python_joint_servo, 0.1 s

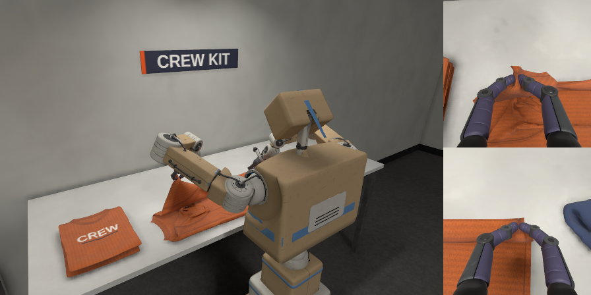R joints 100 32 -114 98 -50 -33 -120, 572 -242 885, 67 -1 -75, 0 -100 0, 0, tips 0 -6 146, 0 11 147. L joints 117 30 -117 100 -58 -18 -113, 568 238 972, 63 -1 -78, -1 -100 0, 1, tips 0 8 147, 0 -9 148. Torso joints 455. Base. Camera -574 740 1633, 77 -51 -37, -55 -83 1
right.servo_j([1.752, 0.561, -1.987, 1.704, -0.880, -0.579, -2.097])
right.gripper.move(0.000)
right.move_thumb(0.000, -0.006, 0.146)
right.move_index(0.000, 0.011, 0.147)
left.servo_j([2.039, 0.527, -2.040, 1.739, -1.006, -0.307, -1.974])
left.gripper.move(0.001)
left.move_thumb(0.000, 0.008, 0.147)
left.move_index(0.000, -0.009, 0.148)
torso.move(0.455)
base.move(0.000, 0.000, 0.000)

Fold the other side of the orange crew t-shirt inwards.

right.servo_j([1.757, 0.543, -1.979, 1.646, -0.886, -0.525, -2.120])
right.move_thumb(0.000, 0.023, 0.127)
right.move_index(0.000, -0.030, 0.119)
left.servo_j([2.020, 0.486, -2.039, 1.595, -0.978, -0.239, -2.059])
left.gripper.move(0.000)
left.move_thumb(0.000, -0.009, 0.139)
left.move_index(0.000, 0.015, 0.135)
